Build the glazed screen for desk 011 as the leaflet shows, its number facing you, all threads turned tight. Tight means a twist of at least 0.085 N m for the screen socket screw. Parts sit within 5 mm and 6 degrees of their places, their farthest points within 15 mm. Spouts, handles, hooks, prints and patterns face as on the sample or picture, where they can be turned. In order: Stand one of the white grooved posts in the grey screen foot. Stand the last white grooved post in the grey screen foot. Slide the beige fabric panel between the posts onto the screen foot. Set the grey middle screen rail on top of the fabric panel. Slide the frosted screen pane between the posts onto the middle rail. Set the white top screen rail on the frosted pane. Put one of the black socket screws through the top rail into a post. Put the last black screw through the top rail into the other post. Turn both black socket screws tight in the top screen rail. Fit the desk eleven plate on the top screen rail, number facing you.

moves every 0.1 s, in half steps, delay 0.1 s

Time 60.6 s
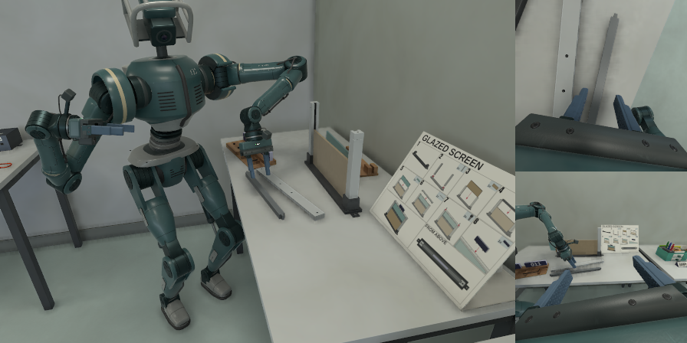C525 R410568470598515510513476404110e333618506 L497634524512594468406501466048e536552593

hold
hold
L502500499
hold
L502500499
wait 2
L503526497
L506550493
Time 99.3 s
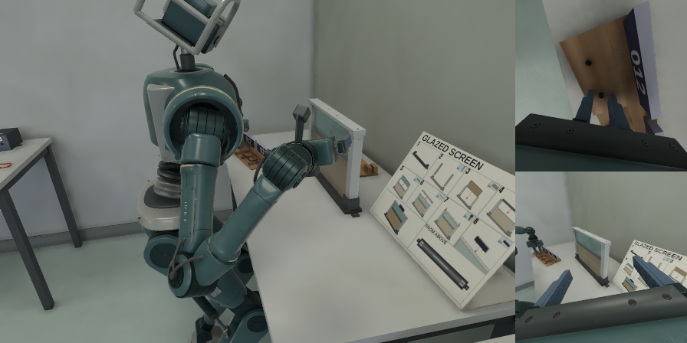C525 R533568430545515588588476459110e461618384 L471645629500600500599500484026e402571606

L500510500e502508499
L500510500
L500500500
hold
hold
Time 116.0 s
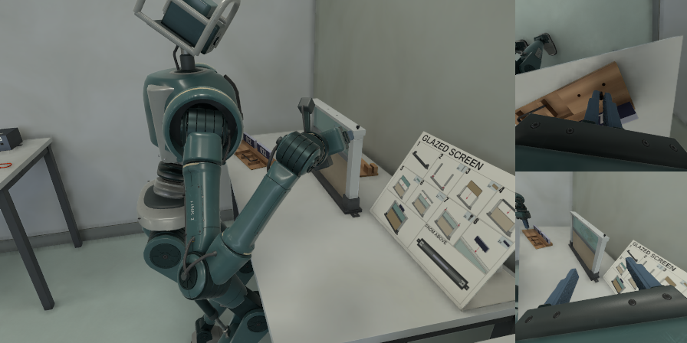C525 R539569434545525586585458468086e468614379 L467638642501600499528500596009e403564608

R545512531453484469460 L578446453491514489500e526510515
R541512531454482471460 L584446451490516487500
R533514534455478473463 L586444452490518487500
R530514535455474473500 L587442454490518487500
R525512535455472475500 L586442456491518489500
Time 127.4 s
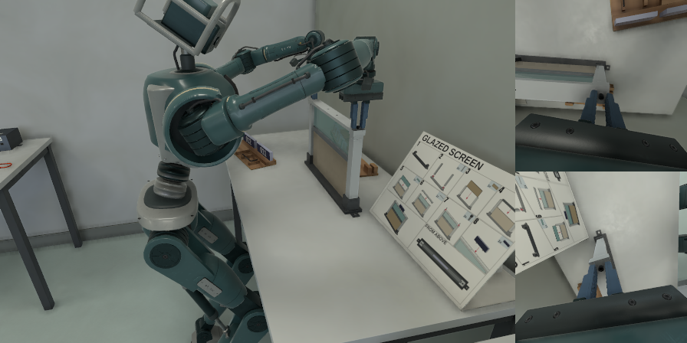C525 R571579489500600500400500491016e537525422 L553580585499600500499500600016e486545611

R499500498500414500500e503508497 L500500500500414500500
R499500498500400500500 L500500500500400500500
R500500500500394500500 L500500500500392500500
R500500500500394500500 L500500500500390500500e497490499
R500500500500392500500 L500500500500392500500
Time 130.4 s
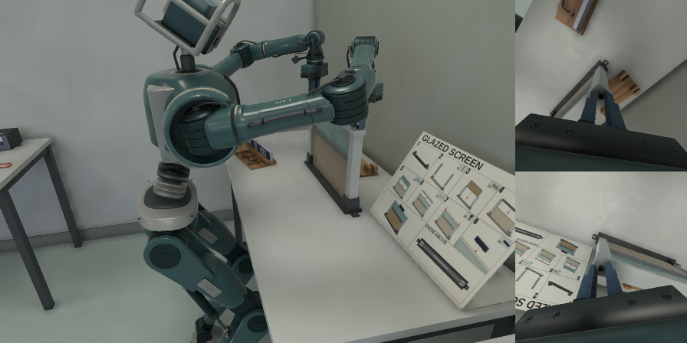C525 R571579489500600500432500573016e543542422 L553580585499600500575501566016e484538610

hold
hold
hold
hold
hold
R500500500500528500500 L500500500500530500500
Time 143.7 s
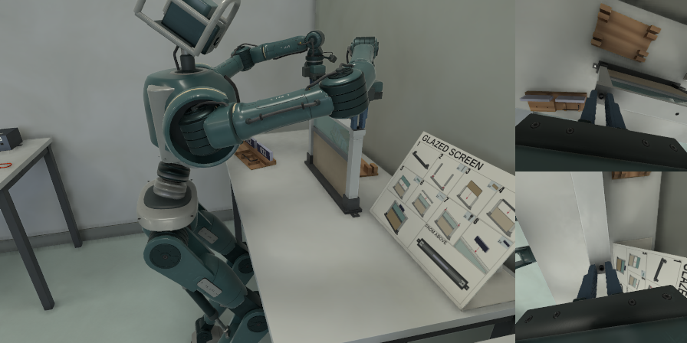C525 R571580489500600500594500535016e542538421 L553580586499600501531501405016e484541611

R500500500500392500500 L500500500500392500500e497492499
R501500502500392500500 L500500500499390498500
R500500500500392500500 L502498499499390498500
R500500500500392500500 L500500500500392500500
R500500500500392500500 L500500500500392500500e497490499
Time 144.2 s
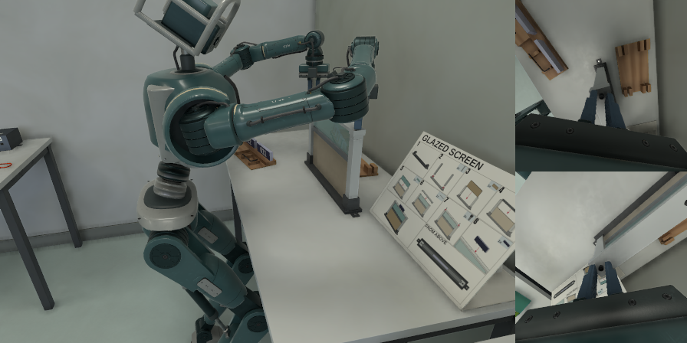C525 R571579489500600500520500598016e542541421 L553580586500600501597501476016e484540611

R500500500500396500500 L500500500500394500500
R500500500500408500500 L500500500500408500500
R500500500500428500500 L500500500498426501500
R500500500500458500500 L500500500499456498500
hold
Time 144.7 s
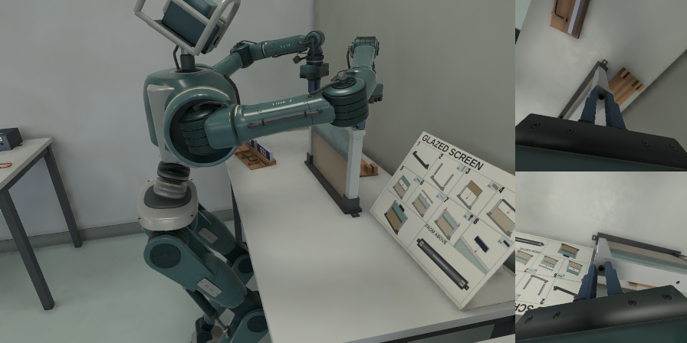C525 R571579489499600500442500581016e543543422 L553580586499600501583500555016e484538611

hold
R500500500500500500484 L500500500498500501484
hold
hold
hold
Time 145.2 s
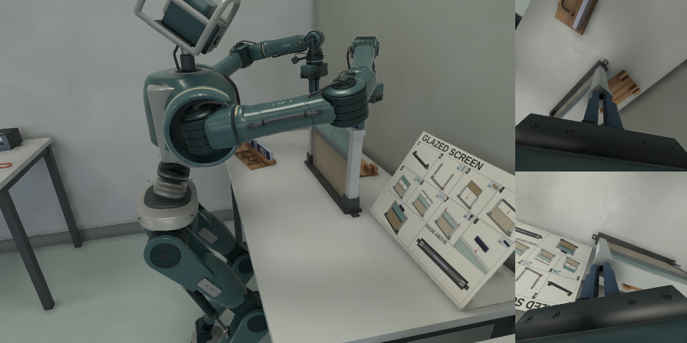C525 R571580489499600500432500573009e543543422 L553580586500600500575500566009e483538611

hold
hold
R500500500500530500500e497490497 L500500500500530500500
R500500500500562500500 L500500500503562501500
R500500500500584500500 L500500500503586501500e502500499
R500500500500598500500 L500500500500600500500
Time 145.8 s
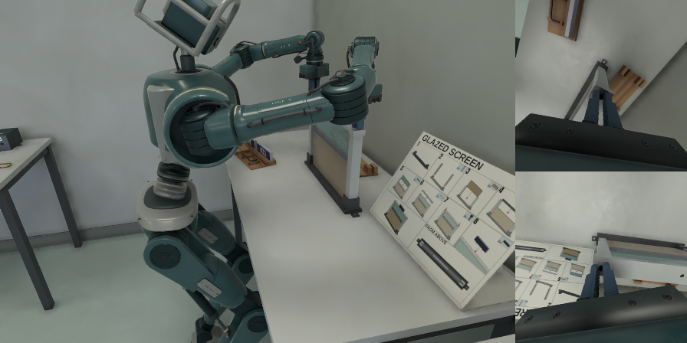C525 R571580489500600500457500590009e542541421 L553580586499600501592500540009e484539611

R500500500500606500500 L500500500500608500500
R500500500500608500500 L500500500500610500500
R500500500500608500500 L500500500500610500500
R500500500500608500500 L500500500500608500500e500500500
R500500500500608500500 L500500500500608500500
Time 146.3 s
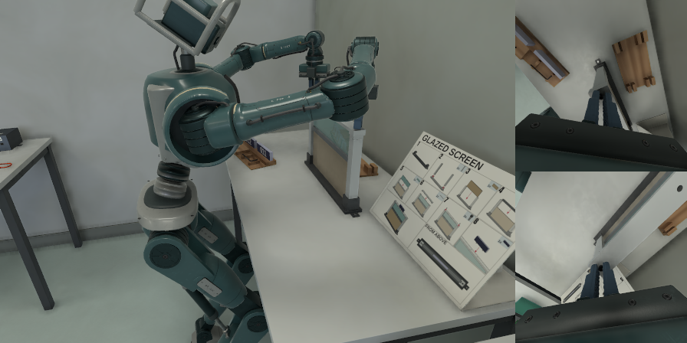C525 R571580489500600500552500585009e542540421 L553580586499600500583501444009e484541611

R500500500500608500500 L500500500500608500500
R500500500500608500500 L500500500502608499500
R500500500500608500500 L500500500502610499500
R500500500500608500500 L500500500501610502500
R500500500500608500500e495484498 L500500500501610502500e499498498
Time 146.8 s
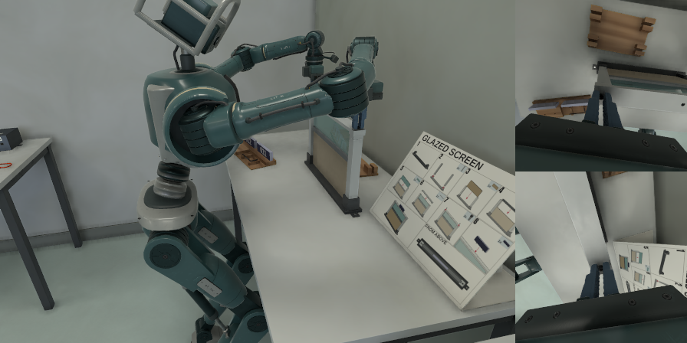C525 R571580489500600500600500501009e541537421 L553580586499600501496500400009e484542611

R500500500501608502500 L500500500500608500500
R500500500501608502500 L498500501500608500500
R500500500500608500500 L500500500502610499500
R500500500500608500500 L500500500502610499500
R498500501500608500500 L500500500501608502500
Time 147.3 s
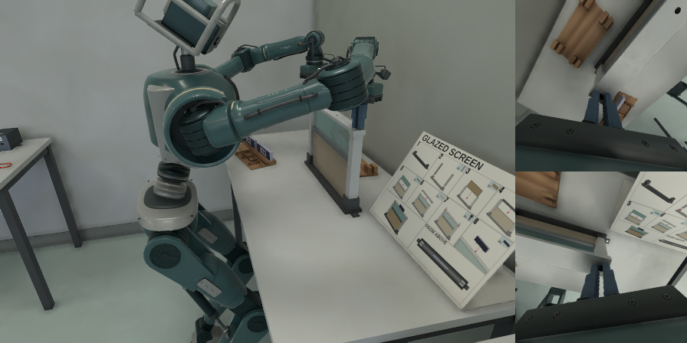C525 R571580489500600500554500416009e540534421 L553580586500600501413500451009e485543611

R500500500500608500500 L500500500501608502500
R500500500500606500500e494482500 L500500500500610500500e498498501
R500500500500608500500 L500500500500610500500
R500500500500608500500 L500500500500608500500
R500500500501608502500 L500500500500608500500
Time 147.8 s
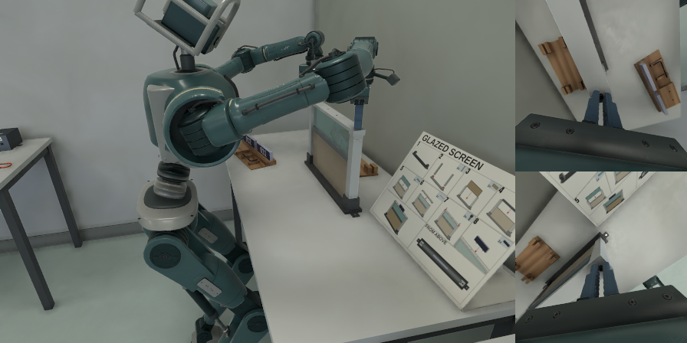C525 R571580489500600499458499409009e539530421 L553580586499600500413499549009e485543611

R500500500500608500500 L500500500502610499500
R500500500500606500500 L500500500502608499500
R500500500500592500500 L500500500500594500500
R500500500500572500510 L500500500500574500510e500498500
R500500500500542500507 L500500500500542500507
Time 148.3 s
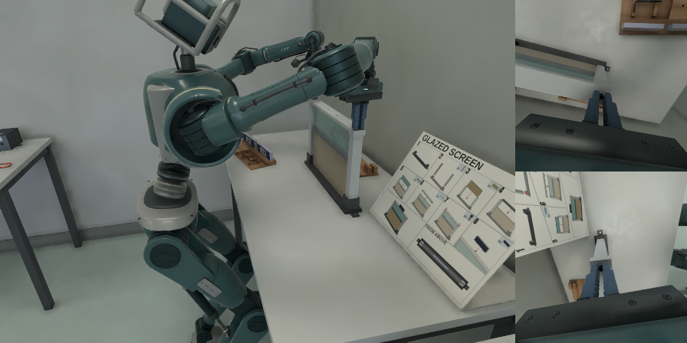C525 R571580489500600499402500479009e538527422 L553580586500600500488500599009e485545611

hold
hold
hold
hold
R500500500500470500500 L500500500500470500500
R500500500500440500500 L500500500500440500500
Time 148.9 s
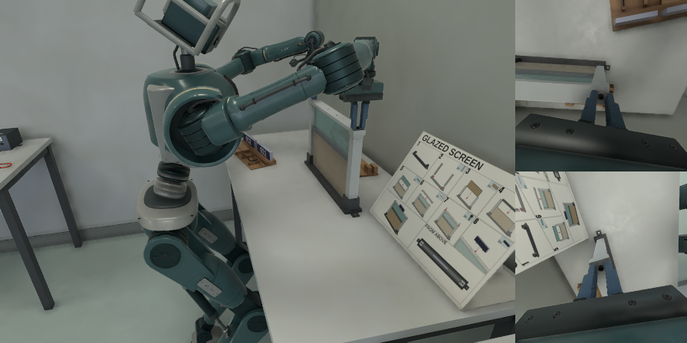C525 R571580489500600500401500488016e538526422 L553580586500600500497500600016e485545611

R500500500500416500500e501506497 L500500500500416500500
R500500500500400500500 L500500500500400500500
R500500500502394499500 L500500500500392500500e499490498
R500500500502392499500 L500500500500390500500
R499500498500392500500 L500498500500390500500
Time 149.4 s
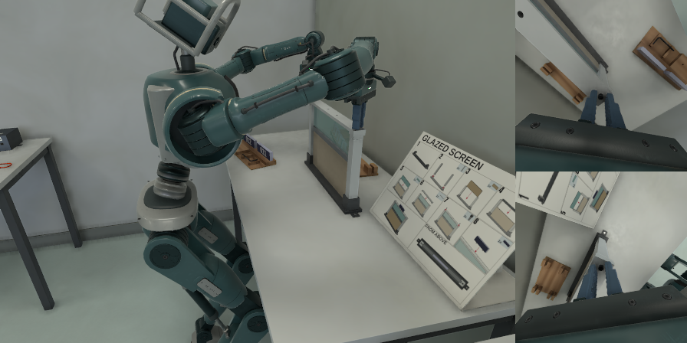C525 R571580489500600500444500417016e539529421 L553580586499600501422499562016e485544611

R500500500499392498500 L500500500500392500500
R500502500499392498500 L500500500500392500500
R500500500500392500500 L500500500499390498500
R500500500500392500500 L500500500499390498500e498494501
R500500500500392500500 L500500500500392500500
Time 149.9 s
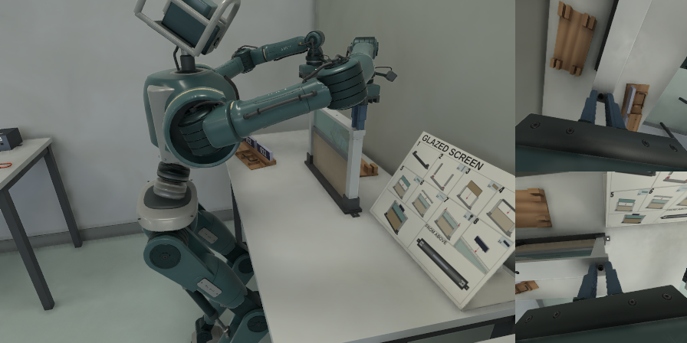C525 R571580489500600500541500409016e540533421 L553580586499600501406500466016e485543611

R501500502500392500500 L500500500500392500500
R501500502500392500500 L500500500499390498500
R500500500499392498500 L500500500499390498500e496490500
R500500500500392500500e500502500 L500500500500392500500
R500500500500392500500 L500500500500392500500
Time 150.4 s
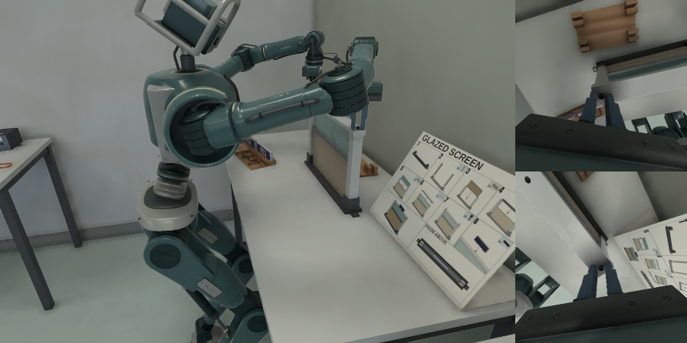C525 R571580489500600500599500486016e541537421 L553580586499600501480501402016e485542611

R500500500500392500500 L500500500499392498500
R500502500500392500500 L500500500499390498500
R500500500500394500500 L500500500498390501500
R500500500500392500500 L500500500498392501500
R500500500500392500500 L500500500500392500500e497490499
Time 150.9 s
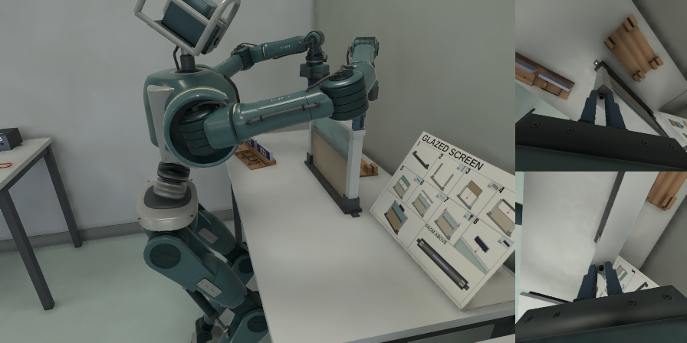C525 R571580489500600500565500576016e542539421 L553580586499600500573501432016e484541611

R500500500500392500500 L500500500500390500500
R498500501500392500500 L499500498500390500500
R500500500500392500500 L500500500500392500500
R500500500499394498500 L500500500500394500500
R500500500499408498500 L500500500500406500500
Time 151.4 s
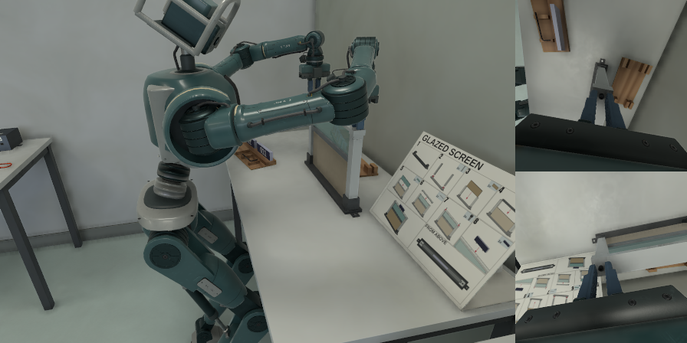C525 R571580489499600500470500595016e543542421 L553580586499600501597501526016e484539611

R500500500500428500500 L500500500500426500500
R500500500500458500500 L500500500500458500500e497492499
L500500500500486500500
R500500500500498500500
R500500500500500500484 L500500500500500500484
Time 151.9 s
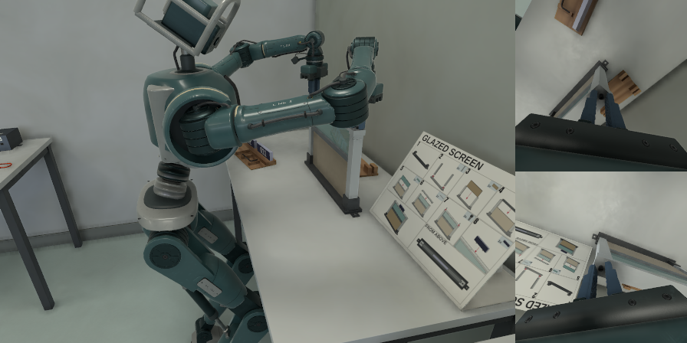C525 R571580489500600500432500573016e543543422 L553580586499600501575500566016e484538611

hold
hold
hold
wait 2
R500500500500530500500 L500500500500530500500
R500500500500562500500e497488499 L500500500500562500500
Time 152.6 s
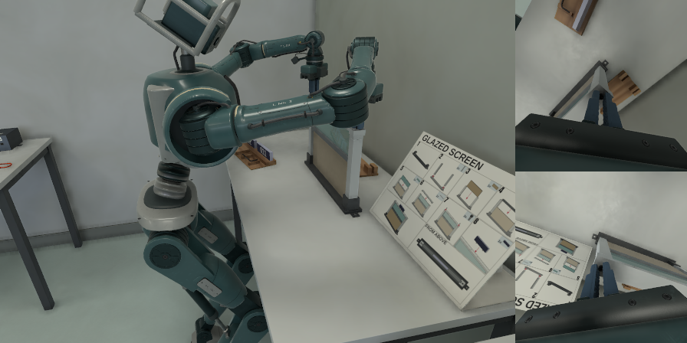C525 R571580489500600500432500573008e543543422 L553580586499600501575500566009e484538611

R500500500500584500500 L500500500500586500500
R500500500501598502500 L500500500500600500500
R500500500501606502500 L500500500500608500500
R500500500500608500500 L500500500500608500500
R500500500500608500500 L500500500501608502500e502500499
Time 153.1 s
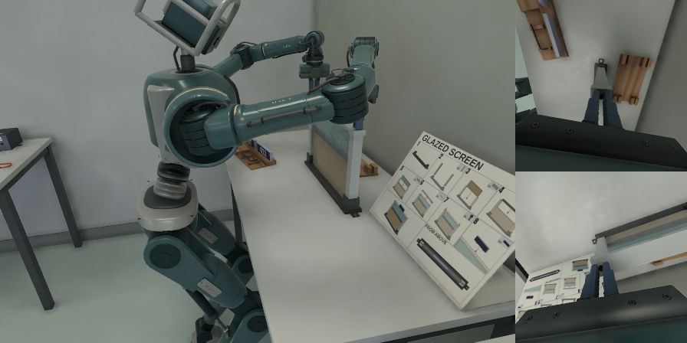C525 R571580489500600500503500600008e542541421 L553580586499600500600501492009e484540611

R500500500500602500500 L500500500501604502500
R500500500500578500500 L500500500500580500500
R500500500500552500500 L499500498500552500500
R500500500500538500500 L499500498500538500500
R500500500500536500500 L500500500500536500500
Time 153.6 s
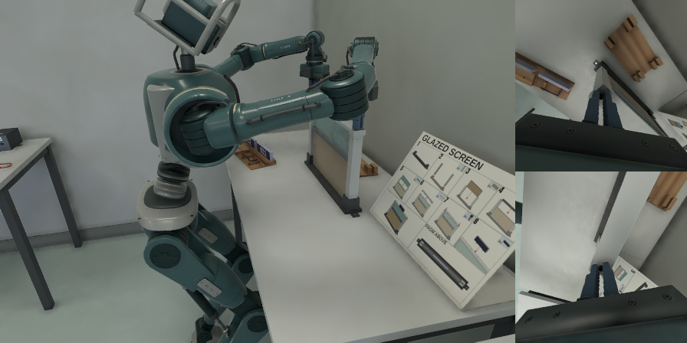C525 R571580489500600500574500567008e542539421 L553580586499600500563501423009e484541611

R500500500500536500500 L500500500500536500500
R500500500500540500500 L500500500500540500500
R500500500500564500500 L500500500501566502500
R500500500502592499500 L500500500503592501500e501496497
R500500500502604499500e495482498 L500500500502606499500
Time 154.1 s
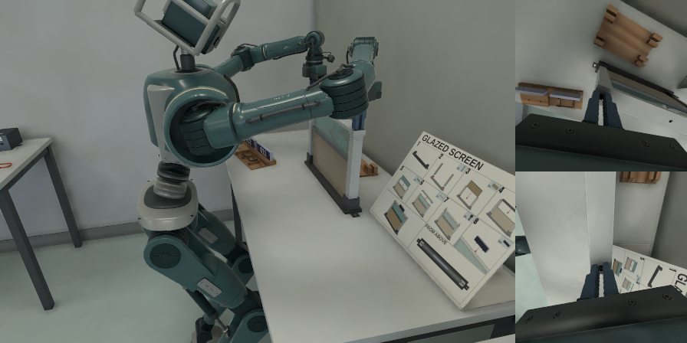C525 R571580489500600500595500530008e542538421 L553580586499600500525500403009e485542611

R499500498501608502500 L500500500500608500500
R500500500501608502500 L500500500500608500500
R500500500500608500500 L500500500502610499500
R500500500500608500500 L500498500502610499500
R500500500500608500500 L500498500501608502500
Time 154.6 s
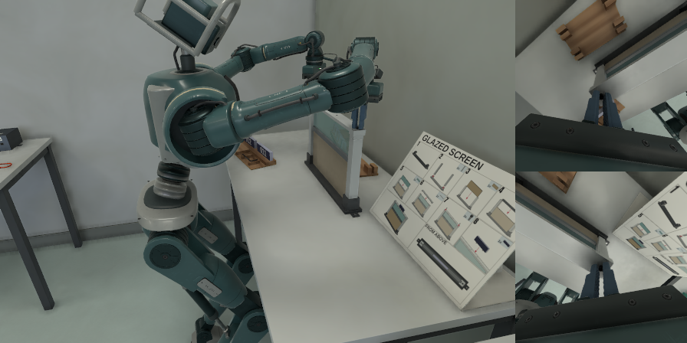C525 R571580489500600500577500437008e541535421 L553580586499600500432500427009e485542611

R500500500500608500500 L500498500500608500500
R500500500500608500500 L500498500502610499500e498498501
R500500500500608500500 L500498500502610499500
R500500500500602500500 L500498500500604500500
R500500500500578500500 L500498500500580500500
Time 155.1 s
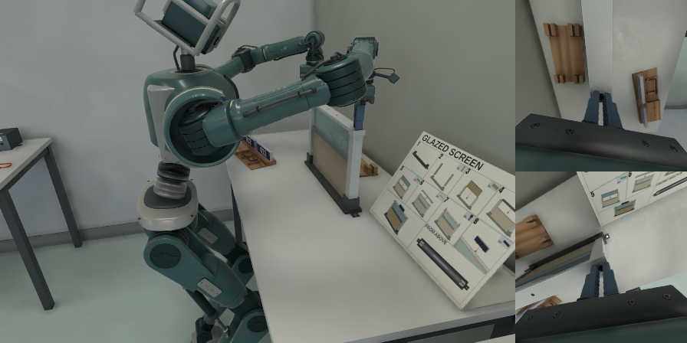C525 R571580489500600499497499400008e540532421 L553580585499600501401499510009e485543611

R500500500500488500500 L500500500500488500500
hold
hold
hold
hold
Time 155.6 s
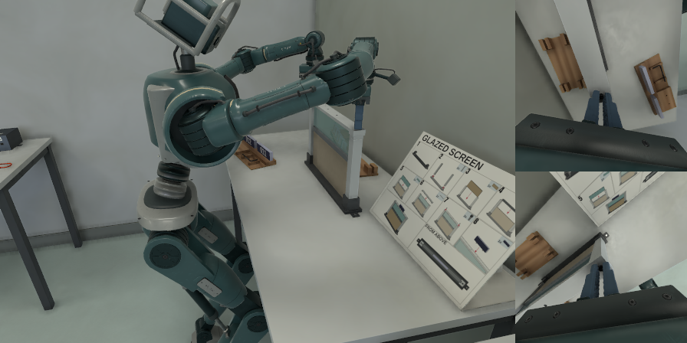C525 R571580489500600499474499403008e540531421 L553580585499600501406499533009e485544611

R500500500500542500500 L500500500500542500500
R500500500500578500500 L500500500500576500500
R500500500500558500500 L500500500500558500500
R500500500500522500500 L500500500500522500500
hold
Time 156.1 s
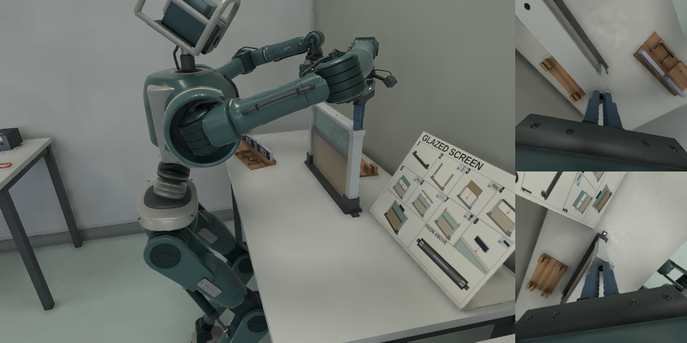C525 R571580489500600499441500419008e539530421 L553580585499600501424499565009e485545611

hold
L500500500500500500510
L500500500500500500507
hold
hold
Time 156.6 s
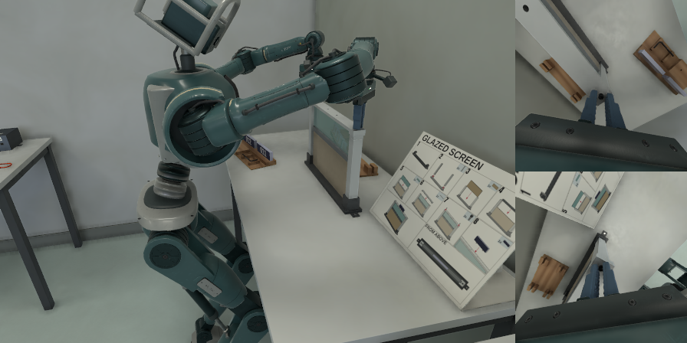C525 R571580489500600499440500420008e539530421 L553580585499600501424499565016e485545611

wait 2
R500500500500542500500
R500500500500578500500
R500500500500558500500
R500500500500522500500
hold
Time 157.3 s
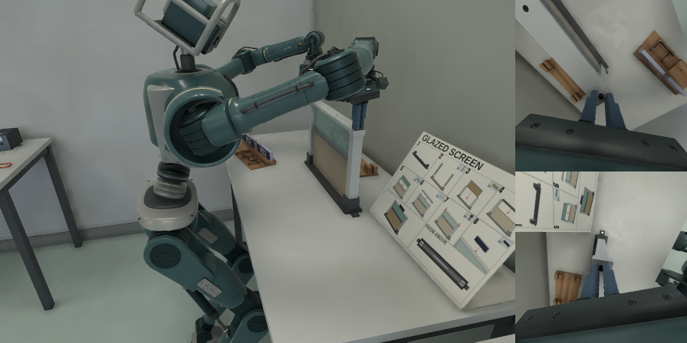C525 R571580489500600499416500446009e539529421 L553580585499600501424499565016e485545611

hold
R500500500500528500500
R500500500500552500500
R500500500500540500500
hold
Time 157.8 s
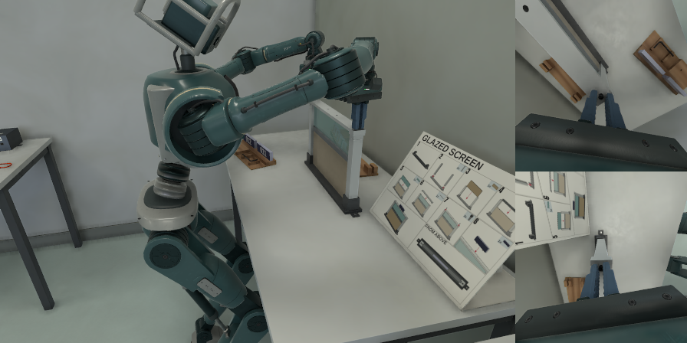C525 R571580489500600500405500467009e538528421 L553580585499600501424499565016e485545611

hold
R500500500500502500510
R500500500500502500507
R500502500500500500500
hold
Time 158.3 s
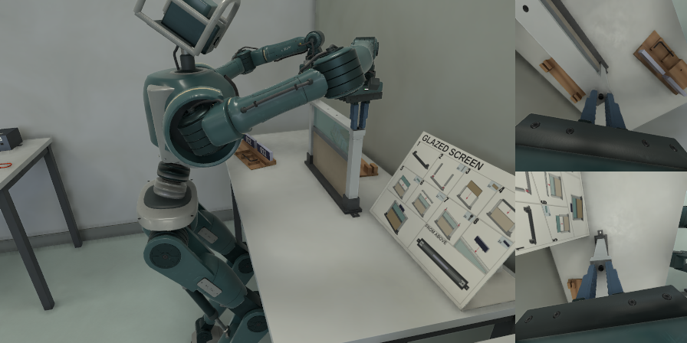C525 R571580489500600500404500470016e538528421 L553580585499600501424499565016e485545611

R500500500
hold
hold
R500500500500500500506 L500500500500500500506
hold
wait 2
